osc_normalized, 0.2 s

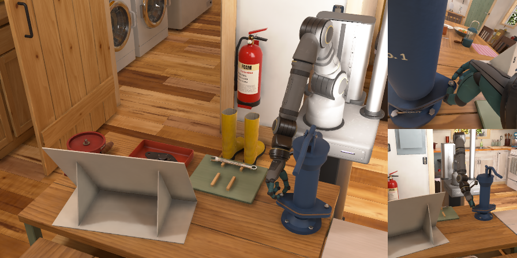R 507 -32 75, 21 42 -88, 90 -44 0, 11, tips 11 23 89, 14 56 91, 6 37 56. Base. Camera 1646 206 1035, -77 -36 -53, -41 91 -2

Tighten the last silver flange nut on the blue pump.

[0.003, 0.002, 0.002, -0.010, -0.001, 0.058, 0.71, 0.009, -0.002, 0.001, 0.000, 0.000, 0.000, 0.000, 0.000, 0.023, 0.000, 0.000, 0.000]
